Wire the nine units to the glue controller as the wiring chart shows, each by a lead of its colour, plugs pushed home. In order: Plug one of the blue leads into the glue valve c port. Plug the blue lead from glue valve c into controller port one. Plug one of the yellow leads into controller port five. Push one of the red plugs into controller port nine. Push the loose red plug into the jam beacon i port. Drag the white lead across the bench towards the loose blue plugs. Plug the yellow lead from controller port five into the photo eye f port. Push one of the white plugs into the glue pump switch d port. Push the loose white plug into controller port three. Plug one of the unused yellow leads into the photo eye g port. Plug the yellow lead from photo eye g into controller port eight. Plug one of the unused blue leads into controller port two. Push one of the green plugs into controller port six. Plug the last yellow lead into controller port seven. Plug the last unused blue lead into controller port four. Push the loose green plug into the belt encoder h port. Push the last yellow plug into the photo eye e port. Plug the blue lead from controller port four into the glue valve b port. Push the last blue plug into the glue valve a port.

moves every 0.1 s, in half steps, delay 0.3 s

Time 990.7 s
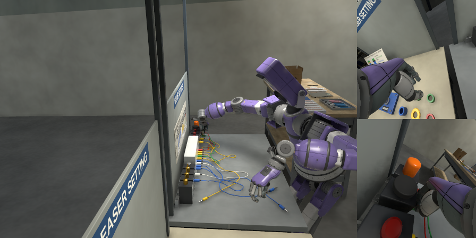C519 R538712767494600502533500595000t507542621i522550624m508556626r490543556e597640712 L574673491500600500592500540025t515474624i523433626m506432625r490460566e667628475

R502512494t508510497i500495498m498489495r500499501
R502514494t508504499i500497499m498492496r500499502
Rt507499501i501500500m498494498r500499503
R501514496
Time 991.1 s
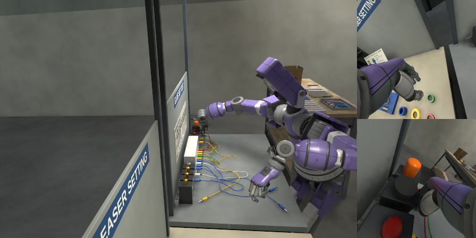C519 R537712767493600502532501595000t509543621i522549624m508556626r490543556e598639713 L574673491500600500592500540025t515474624i523433626m506432625r490460566e667628475

Rr500499503
Rt504501500m499494497
R501512496t503499500i500502500m499496497r500499503
R504510495t503494501i501508501m499501498r500499503
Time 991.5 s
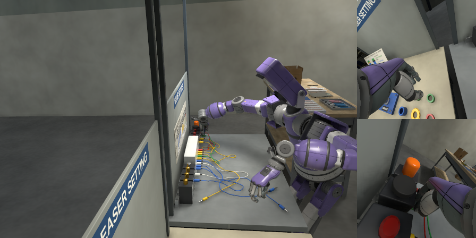C519 R538712767493600502532501595000t512541622i523550624m507557627r490542559e599639714 L574673491500600500592500540025t515474624i523433626m506432625r490460566e667628475

Rt503489502i501512501m500506499r500499504
Rt502488503i501512501m500507500r500500503
R501506498t501489502i499510500m500507500r500500502
Rt500495500i499504500
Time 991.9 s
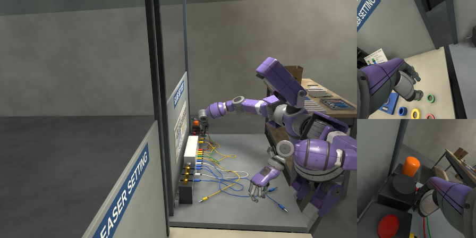C519 R538712766493600501532501595002t514540622i524554625m506559625r490540563e600639714 L573673491500600500592500540025t515474624i523433626m506432625r490460566e667628475

R503502500t500499500m500501500
R506504500500498500500m500499500
R508504499500494497500
R510502501500494497500
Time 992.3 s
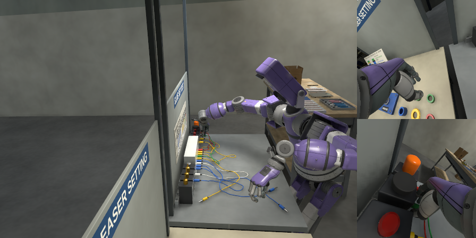C519 R539713766493600501532501595023t515528624i523565625m506566625r490540566e600639714 L573673491500600500592500540025t515474624i523433626m506432625r490460566e667628475

R511502499500494497500
R513502498500494500500
R511502499500496500500
hold
